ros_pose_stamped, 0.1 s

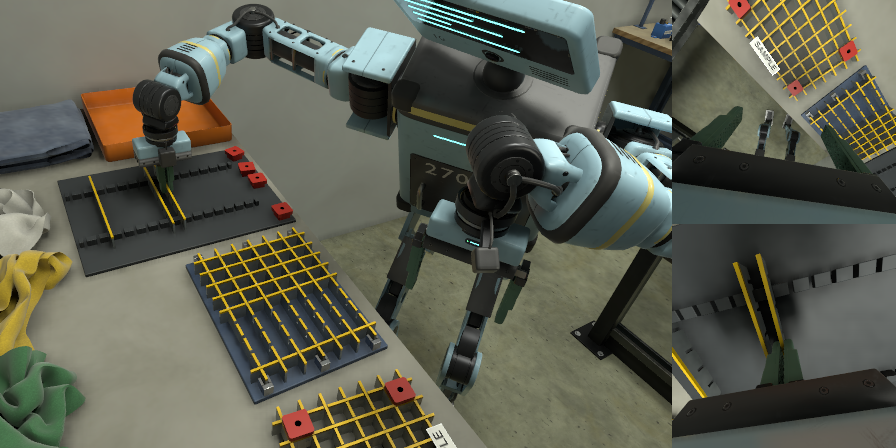R 307 -623 40, 0 -1 -100, -82 57 0, 3. L 540 59 256, 0 0 -100, 0 -100 0, 110. Base. Camera 1065 76 730, -74 -28 -61, -42 90 10
right_pose: {position: {x: 0.3069, y: -0.6233, z: 0.0398}, orientation: {x: 0.465, y: -0.885, z: 0.004, w: 0.004}}
right_gripper: {position: 0.0034}
left_pose: {position: {x: 0.5400, y: 0.0587, z: 0.2565}, orientation: {x: -1.000, y: 0.000, z: 0.000, w: 0.000}}
left_gripper: {position: 0.1100}
base: {forward: 0.0000, left: 0.0000, turn_left: 0.000}

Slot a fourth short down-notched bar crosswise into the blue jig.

right_pose: {position: {x: 0.3109, y: -0.6151, z: 0.0679}, orientation: {x: 0.478, y: -0.878, z: 0.005, w: 0.003}}
right_gripper: {position: 0.0000}
left_pose: {position: {x: 0.5398, y: 0.0590, z: 0.2567}, orientation: {x: -1.000, y: 0.000, z: 0.000, w: 0.000}}
base: {forward: 0.0000, left: -0.0001, turn_left: 0.000}
